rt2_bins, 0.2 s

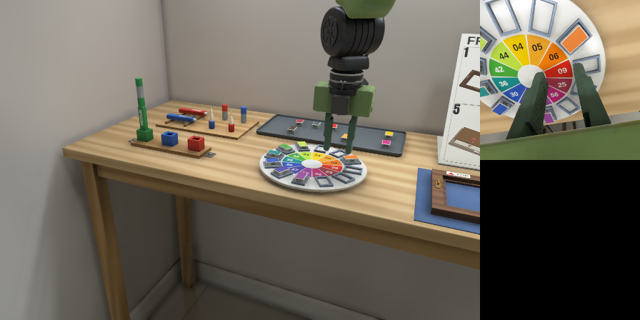R 815 74 46, 0 0 -100, -59 -81 0, 34. Base. Camera 136 429 361, 89 -19 -41, -21 -98 0

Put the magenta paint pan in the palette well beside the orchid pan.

0 145 97 128 128 128 130 172 128 128 128
